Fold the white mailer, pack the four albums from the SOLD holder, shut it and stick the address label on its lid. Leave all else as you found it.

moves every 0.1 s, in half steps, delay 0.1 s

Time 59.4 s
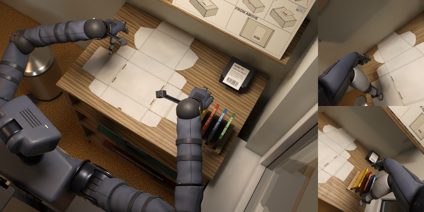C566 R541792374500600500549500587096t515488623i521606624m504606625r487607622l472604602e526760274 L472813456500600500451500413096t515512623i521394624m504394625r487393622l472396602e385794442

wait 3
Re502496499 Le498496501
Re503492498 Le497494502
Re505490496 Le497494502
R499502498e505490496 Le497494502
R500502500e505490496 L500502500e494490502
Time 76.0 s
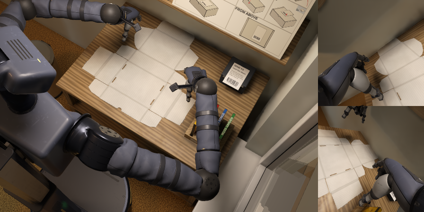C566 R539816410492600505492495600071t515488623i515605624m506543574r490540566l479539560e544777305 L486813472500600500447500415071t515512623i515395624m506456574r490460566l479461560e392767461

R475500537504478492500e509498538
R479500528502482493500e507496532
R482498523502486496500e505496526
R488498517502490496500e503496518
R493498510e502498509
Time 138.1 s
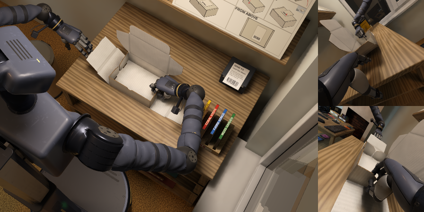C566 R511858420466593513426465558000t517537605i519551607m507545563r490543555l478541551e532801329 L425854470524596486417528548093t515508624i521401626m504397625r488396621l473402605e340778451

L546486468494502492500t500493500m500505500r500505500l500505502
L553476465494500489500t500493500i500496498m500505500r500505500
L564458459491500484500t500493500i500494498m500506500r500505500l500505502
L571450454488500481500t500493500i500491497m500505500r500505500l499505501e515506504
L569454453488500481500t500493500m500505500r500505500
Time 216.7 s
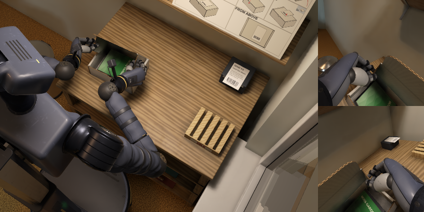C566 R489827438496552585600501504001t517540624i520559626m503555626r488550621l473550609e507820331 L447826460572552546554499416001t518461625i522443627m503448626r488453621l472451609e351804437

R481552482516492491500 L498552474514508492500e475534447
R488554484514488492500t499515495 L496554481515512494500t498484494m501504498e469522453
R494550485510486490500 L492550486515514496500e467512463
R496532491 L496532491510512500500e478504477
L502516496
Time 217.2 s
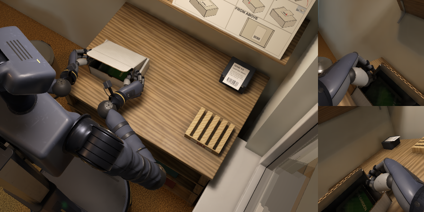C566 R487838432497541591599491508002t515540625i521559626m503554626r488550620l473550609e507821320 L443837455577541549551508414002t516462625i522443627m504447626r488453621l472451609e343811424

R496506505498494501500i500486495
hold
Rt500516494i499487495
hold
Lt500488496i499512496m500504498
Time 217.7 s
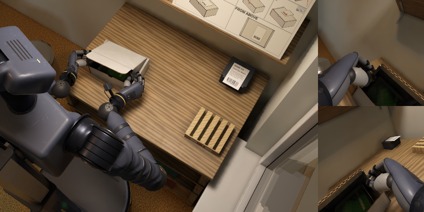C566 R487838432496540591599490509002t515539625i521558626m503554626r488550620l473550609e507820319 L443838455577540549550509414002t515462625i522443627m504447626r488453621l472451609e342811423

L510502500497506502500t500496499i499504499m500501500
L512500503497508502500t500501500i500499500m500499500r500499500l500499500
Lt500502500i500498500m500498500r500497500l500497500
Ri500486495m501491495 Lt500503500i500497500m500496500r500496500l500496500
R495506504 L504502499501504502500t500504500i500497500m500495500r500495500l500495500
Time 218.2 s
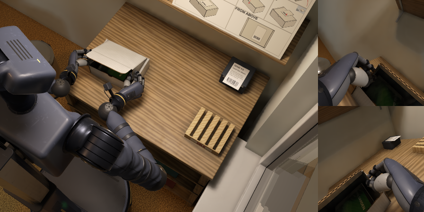C566 R487838432496540591599490509002t515539625i521558626m503554626r488550620l473550609e507820319 L444838455578541547548508413006t516464625i522439628m504446626r488451621l472449609e342811424

Ri499488496 L499500496502506503500t500510500i499491498m500488500r500484501l499486500
L493492488502510506500t500517499i499484497m500483499r500480501l499481500
Rt499516494i498486495 L486484481503512508500t500523499i499480496m500482499r500472501l499478501
L471480475506516508500t499526500i499474497m501480500r500472500l500475500
L459476476504520509500t499525500i500480500m500478501r500478500l500476497
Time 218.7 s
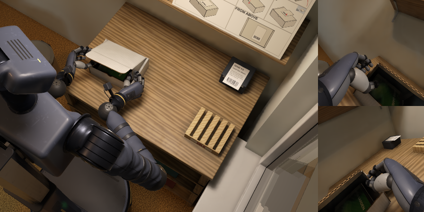C566 R487838432496540591599491509002t516539625i521557626m503554625r488550620l473550609e507820320 L442835451580543543542512410050t515486624i521418624m504424625r488422622l471424611e339809424

L444482515497524512500t500515500i500490502m500480500r500483499l501485495e425414537
L436486558486526515500i501495501l502492496e419378552
L459482571479532518500l500493497e437372553
L495474559474536522500i500499500
L523466543474536525500l499496498
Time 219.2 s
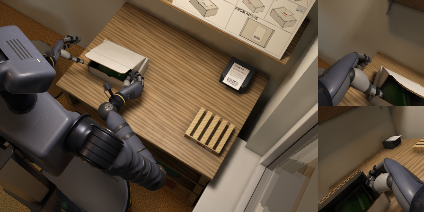C566 R487838432495541591599490509001t516539625i520557626m503554625r488550620l473550609e507820320 L430831459581557517517506402090t515506625i521401625m504401626r488400621l472403606e321785433

L540464533475534524500
L548466527474534522500
L547470525474532522500
L547470525476532521500
L560484523472536523500
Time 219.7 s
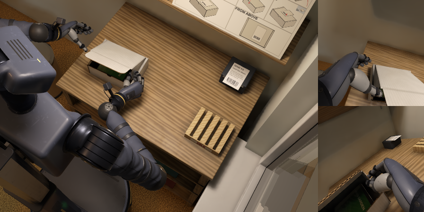C566 R487838432495541591599491509001t516539625i520557626m503554625r488550620l473550609e507820320 L440823466567571479487483402090t515506625i521401626m504401626r488400621l472401605e325771444

Rt498516494 L580508520471542527500
L598528514467546530500
L606540510466546531500
L599538508469542529500
L586534508472538523500
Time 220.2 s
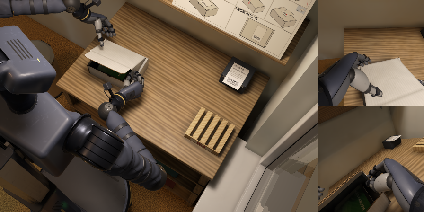C566 R487838432495541591599491509001t515539625i520557626m503553625r488550620l473550609e507820320 L462828469532571438460450423090t515506625i521401626m504401626r488400621l472401605e354770459

L576532508477532520500
L552538503484522515500
L520546497493510508500
L497546492501502502500
L489532488508500494500e477510500
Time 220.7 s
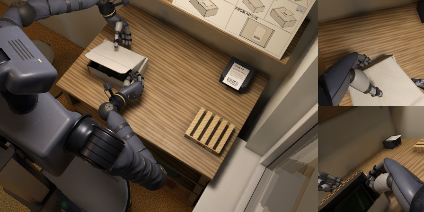C566 R487838432495541591599491509001t515538625i520557626m503553625r488550620l473550609e507820320 L475837469508563422453434442090t515506625i521401626m504401626r488400621l472401605e387775459

L488516484510498493500
L488506481506498495500
L492502486503500498500
L495500494502500499500
L499500498
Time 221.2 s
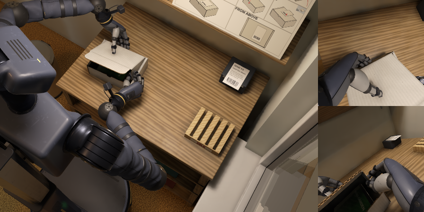C566 R487838432495541591599491510001t515538625i520557626m503553625r488550620l473550609e507820320 L473841466511566426451439438090t515506625i521401626m504401626r488400621l472401605e381777459

hold
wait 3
L499498498t499500499
hold
hold
hold
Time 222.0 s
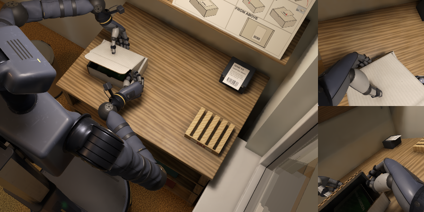C566 R487838432495541591599491510001t515538625i520556626m503553625r488550620l473550609e507820320 L472840465511566426451439438090t515506624i521401626m504400625r488400621l472401605e380777460

Rt498515495m501493497
R500500503500496500500t499507498i500494498m501497499 Lt500500501
R499498506500494500500t500499500i500501500m500501500
Rt500499500i500502500m500502500r500502500l500502500
Rt500498500i500503500m499503500r500504500l500504500 Lm501501500
R497498500499496498500t500497500i500503500m500504500r500505500l500505500
R498498494499496498500t500494500i500505500m500507500r500508501l500509500 Lt500497501i500501501m500501500r500505500l500501501
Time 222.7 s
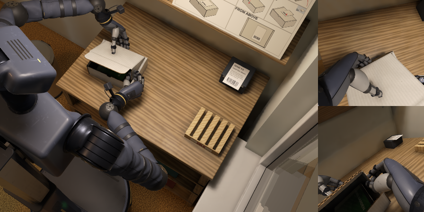C566 R487838433493541591599491512006t515536625i521559626m503555625r488552620l473552609e508820320 L472840465511566426451439438090t515506625i521401626m504400625r488400621l472401605e380777460

R496492485498494497500t500496499i500504499r500507501 Lt500493501i500504501m500502500l500504502
R492484473498490494500i500502499r500505501l500507500 Lr500500501l501500500
R491476459497484492500i500499500r500503500l500505500e535476466 Ll500498499
R498472451494480489500m501500500l500503500e551462459 Lt499495501r500501500l500502501
R524462459481472484500i500498500e578438464 L500502497i500501500m500502500r499500500
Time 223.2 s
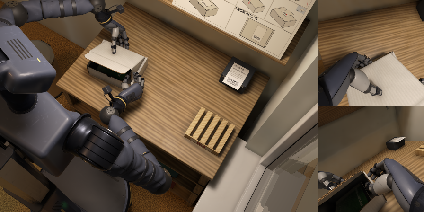C566 R485835427487543589597487520016t515531624i521564625m503562625r488561621l473563609e512817315 L472840466511566426451439438085t516503625i521404626m504402625r488401622l472401605e380777460

R543450475467466480500e596418478
R529442495460464477500e587422512 Lr500501500
R497440512460464477500e565440546 Lr500501500
R476440521460464477500e550452573 Lm500501500
R470442523459462479500 Lt500497500
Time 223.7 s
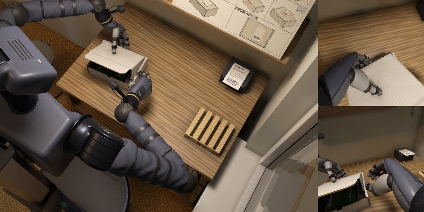C566 R489823422474568568584480551015t515531624i520562625m504562625r488562621l473565609e533800315 L473840466511566426451439438084t515502626i521404626m504402625r487402622l472405607e380777460

R468446524458462477500 Lt499498500
R463454528458462477500 Li500499500
R447472535459464479500 Lt499499500l500501500
R430490543459464479500e478470640 Lt499500500
R422500546459462479500 Lt500501500i500499499m499500500
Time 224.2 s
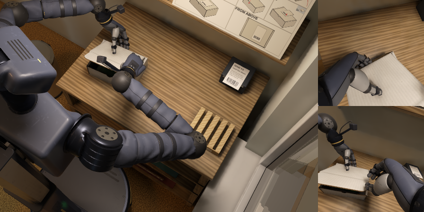C566 R479812428475592529557490581015t515531624i520562625m504562625r488562621l473565609e538789343 L473840466511566426451439438084t515502625i521403626m504402625r487401622l472405607e380777460

R423502548459462479500
R422504546460464477500
R425508540465468477500 Lt499501499
R445530507490480483500 Lm501500500
R465554471516492488500e491526492
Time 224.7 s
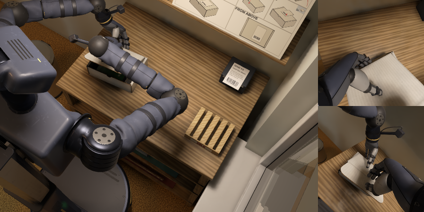C566 R460813438493599487528514595015t515531624i520562625m504562625r488562621l473565609e522780377 L473840466511566426451439438086t516503625i521403625m503402625r487402622l472406607e380777460

R477572447531500491500e505546461 Lt499501500i500499500m500499500r500499500l500498499
R477578442534500492500e502554456 Lt500502500i500498500l500495498
R476586448532500493500t500499501e495558454 Lm500499500r500499500
R477592460531500491500e491558454
R484592472530500493500e487552460
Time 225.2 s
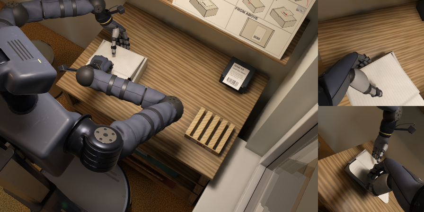C566 R452831428503599510525490596014t515532624i521562625m504562625r488562621l473565609e521791370 L473840465511567426451439438090t515506624i521401625m504401625r487400622l472401605e380777460

R490586480524500495500e486544465
R496572488515500496500e487534472
R499562496509500498500e488524481
R500558497506500498500e491520484
R503552500508500497500i501500500e489518486
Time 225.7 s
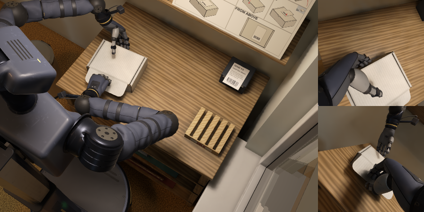C566 R450851424507596529524471593015t515532625i520562625m504561624r488562621l473565609e517802362 L472840465511567426451439438090t515506624i521400625m504400625r487400622l472401605e380777460

R505542504512502496500m499501501e489516488
R505530504516502495500m499502502
R506520508521500494500r499501501
R511512514527500492500m500503502
R514504519530500493500m500504502
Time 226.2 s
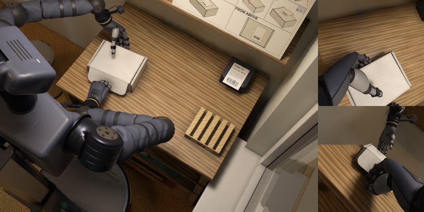C566 R450860424511590541522457588014t515532625i521562625m504560625r488561621l473565609e514806358 L472840465511567426451439438090t515506624i521400625m504400625r487400622l472401605e380777460

R514496522530502493500m500505502 Lm500502500
R514484522528502494500m500506502r500504502 Lm500502501r500502500
R511474522521500494500m500507502e500494510 Lm500503501
R511470522512500496500m500507502r500504502e508486514 Lr500503500
R512466523m500507502r500504502e512484513
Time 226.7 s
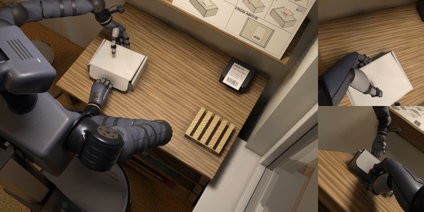C566 R452858428516577562519436575014t515531625i521562625m504560625r488561621l473565609e512808357 L473840466512567427451440437091t515506624i521400625m504399625r487399621l472401605e380777460

R513464520e514484509 Lm499504501r501503501
R510464517497500502500e516482511
R509464516494500502500 Lm499504500
R508466517491502502500r499502500 Lr500503501
R509472518491502502500m500503500 Lm500504500
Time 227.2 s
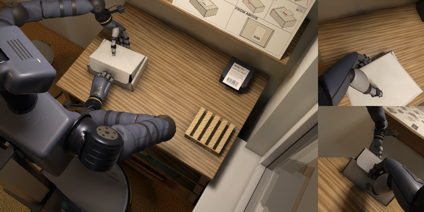C566 R454850432516577562519436575016t515531625i521562625m504563626r488563623l473565609e516804360 L473840466512567427451440437091t515506624i521400625m504399625r488399621l472401605e380777460

R510480520492500503500
R512486519492500503500m500503500r500501500 Lm500505501r500504501
R509492516494500502500m500503501r500500499
Rm500503501r500498499
R506496508
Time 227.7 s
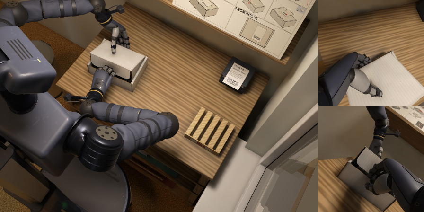C566 R456846435514582556520442579015t515532625i521562625m504562625r487564622l473565609e518802361 L473840466512567427451440437090t515506624i521400625m504400625r488400622l472401605e380777460

Lr500503500
Lm500505500
R504496505 L496502495500500500500
Rm499503501 L488502497505496496500
L480504497511492492500r500503500
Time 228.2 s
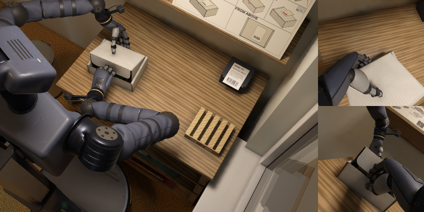C566 R456846435514582556520442579015t515532625i521562625m504562625r487563621l473565609e518801361 L473840466512567427451440437090t515506624i521400625m504401625r488400622l472401605e380777460

R504496505m499502501 L481506494516494488500
R505496504497500500500 L487508490518498487500m499504500
R501492494496498501500m500503502 L493514488514500489500t497500500m499503500
R500484483492500503500m500504502r501500500e510490500 L494518489511500492500
R518468461485502504500e530478487 L494520489514500489500t496500500m500502500r500499500
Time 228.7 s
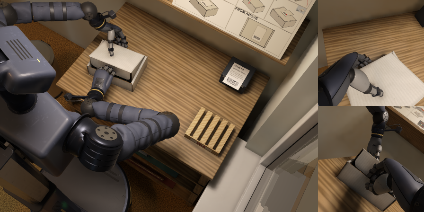C566 R456846434513583555519444580014t515532625i521562625m504561625r487562621l473565609e519801361 L470842466522574437448454428089t518506625i521400625m504403625r488403621l472401605e370777459

R545454446482502503500m500503501e556464468 L493518488519500486500t496499500m500501501
R569454445491502502500m500499499e569456448 L494518489519500486500t495498500r500498500
R586460455502504499500m500498499e569452435 L496518491516500488500t495497500m500500501
R592464463506506498500e566450428 L498518494511500492500
R593468467507506500500e559448423 L498518497508502494500t495497500
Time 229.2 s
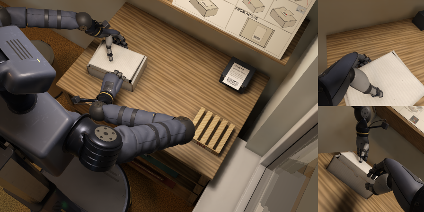C566 R469836422513587548522450584016t515531625i521562625m504563626r488562621l473565609e532792351 L470846464530580448444471422091t516507624i521400625m504402626r488401622l472401605e364780458

R596478475508508497500e549450423 L497516500508502494500m500501499
R594490484506508495500e537456429 L498512501508500494500m500500499
R560498493e520472457
R522500499 Lt496496500m500499500
R501500502
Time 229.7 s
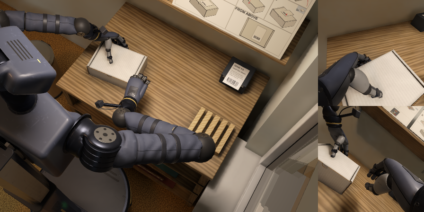C566 R492831417517584552525445580015t515531625i521562625m504562626r488562621l473565609e544780333 L470848464534582453443478421091t515507624i521400625m504402625r488401622l472401605e362782457

Lt497496501m500499500
Lt497495501
hold
R500500500 Lt497495501
hold
R500500500 Lt497495501
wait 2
R542500496503506498500t500492499i500508500m500507499r500508500l500508500 L501492504t500490500i500509500m500509500r500509500l500503502
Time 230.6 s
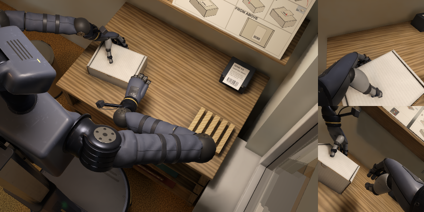C566 R492831417518584552525445580015t515531625i521562625m504562626r488562621l473565609e544780333 L470848464534581453443478421091t515506624i521400625m504401625r488401622l472401605e362782457

R585502493505510496500 L503480510504502499500t500487500i500512500m500512500r500512500l500506503
R607504492506510495500t500494500m500506500e518458441 L497474512512512503500i500504500m500512500r500512500l500508503e501474512
R607502492506510495500e515460446 L489476508519522508500t501490500i500494500m500512500r500512500l500511502
R606502490505510494500e510466450 L482476509523528510500t500489500m500499500r500512500l500511501
R603502490504510495500e506470455 L480478507523530510500t500489500r500505500l500512500
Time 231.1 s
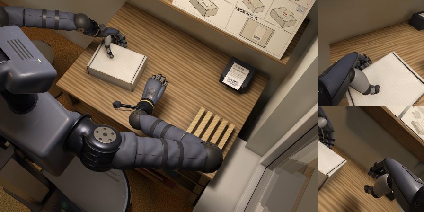C566 R512832416524581554529441575031t515524624i521570625m504570625r488570621l473572609e548773322 L469844466528586457437482424067t515492624i521406626m504413625r488416622l472411609e362777458

R604502492505510496500e503474460 L482478509523530510500t500499500i500504500m500502500r500496500l500498500
R604502492506512495500e502478466 L483480510523528510500t501498500i500508501m500506500r500494500
R604504492505512494500 L484478509523528510500t501496499i500508500m500507499r500497500l500496500
R604504492505510494500 L483478508523528510500t500497500m500505500r500505500l500506500
R604504492506510495500 L483478508523528510500t500498500i500509499m500505500r500505500l500506500
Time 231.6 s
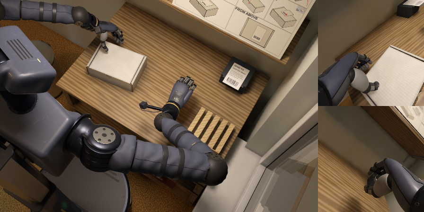C566 R541833414533577554534437570031t515524625i521570625m504570625r488570621l473572609e549766312 L463839469509595471420490441054t515483624i521410626m504417625r488417622l472414609e361770461

R604502492506512495500 L482480509523530510500i500511499m500504500r500505500l500505500
R602502493504512495500e502492499 L482480509523530510500i500512500m500505500r500505500l500504500
R602502493504510495500e502494503 L483482508520528510500t500497499i500501500m500501500r500503500l500502500
R602502493506510495500e501500504 L488486504516530505500t500489498i500501500m500503500r500502500l500501500
R597504492506510495500e500504507 L493494500511534502500t499500500i500501500m500501500
